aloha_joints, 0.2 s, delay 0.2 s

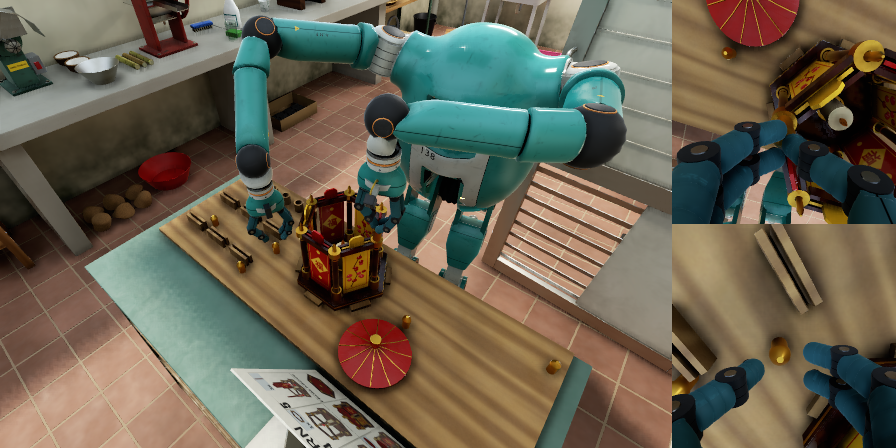R joints 105 67 -120 92 -68 55 71, 478 -316 79, -5 3 -100, -79 61 6, 28, tips 0 -23 145, 12 22 146, -12 22 147. L joints 107 30 -75 81 -80 91 -8, 461 -31 247, 0 0 -100, 13 -99 0, 0, tips 0 7 145, 12 -6 145, -12 -6 145. Torso joints 476. Base. Camera 960 189 776, -60 -39 -70, -52 85 -2
[1.874, 0.526, -1.317, 1.422, -1.388, 1.585, -0.147, 0.00, 0.000, 0.007, 0.145, 0.012, -0.006, 0.145, -0.012, -0.006, 0.145, 1.833, 1.167, -2.096, 1.601, -1.183, 0.954, 1.233, 0.22, 0.000, -0.023, 0.145, 0.012, 0.022, 0.146, -0.012, 0.022, 0.147, 0.476, 0.000, 0.000, 0.000]

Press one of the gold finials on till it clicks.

[1.890, 0.528, -1.313, 1.417, -1.377, 1.601, -0.150, 0.00, 0.000, 0.001, 0.143, 0.012, -0.003, 0.145, -0.012, -0.003, 0.145, 1.829, 1.155, -2.104, 1.587, -1.181, 0.937, 1.229, 0.23, 0.000, -0.023, 0.145, 0.012, 0.022, 0.146, -0.012, 0.022, 0.146, 0.475, 0.000, 0.000, 0.000]
